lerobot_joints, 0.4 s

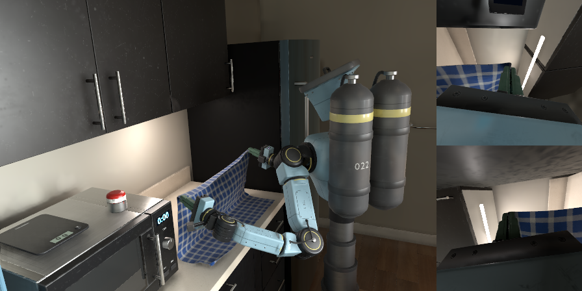R joints 55 -4 -80 95 -42 -57 -12, 470 218 1177, 82 53 24, 23 7 -97, 2. L joints -42 5 97 111 -46 46 6, 22 669 1170, 85 46 26, -12 -31 94, 2. Torso joints 352. Camera -1141 861 1678, 93 -27 -26, -30 -95 -7
{"right_j1.pos": 55.1, "right_j2.pos": -4.4, "right_j3.pos": -79.5, "right_j4.pos": 95.1, "right_j5.pos": -42.0, "right_j6.pos": -57.1, "right_j7.pos": -11.9, "right_grip.pos": 2, "left_j1.pos": -42.1, "left_j2.pos": 4.5, "left_j3.pos": 97.2, "left_j4.pos": 111.2, "left_j5.pos": -45.9, "left_j6.pos": 46.4, "left_j7.pos": 6.2, "left_grip.pos": 2, "t1.pos": 352.5}

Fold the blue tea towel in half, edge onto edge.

{"right_j1.pos": 55.2, "right_j2.pos": -6.6, "right_j3.pos": -81.6, "right_j4.pos": 87.8, "right_j5.pos": -38.9, "right_j6.pos": -55.0, "right_j7.pos": -11.8, "right_grip.pos": 0, "left_j1.pos": -40.3, "left_j2.pos": 4.9, "left_j3.pos": 92.3, "left_j4.pos": 108.7, "left_j5.pos": -50.8, "left_j6.pos": 44.1, "left_j7.pos": 5.6, "left_grip.pos": 0, "t1.pos": 351.4}
